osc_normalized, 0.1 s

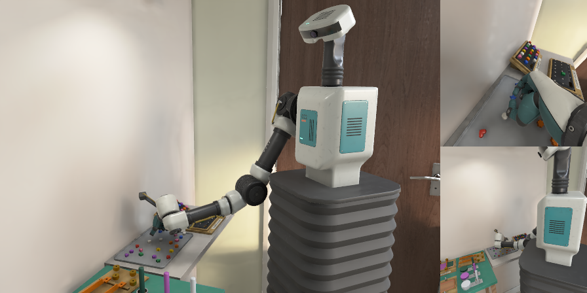R 490 -401 849, 37 -28 -88, -56 -83 3, 3, tips 18 33 106, 18 58 108, 6 43 69, -10 41 62, -21 40 56. Base. Camera 695 865 1445, -35 -92 -19, -93 36 0

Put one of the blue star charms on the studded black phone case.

[-0.029, 0.009, 0.007, 0.000, 0.000, 0.000, 0.99, 0.000, 0.000, 0.000, 0.000, 0.000, 0.000, 0.000, 0.000, 0.000, 0.000, 0.000, 0.000, 0.000, 0.000, 0.000, 0.000, 0.000, 0.000]
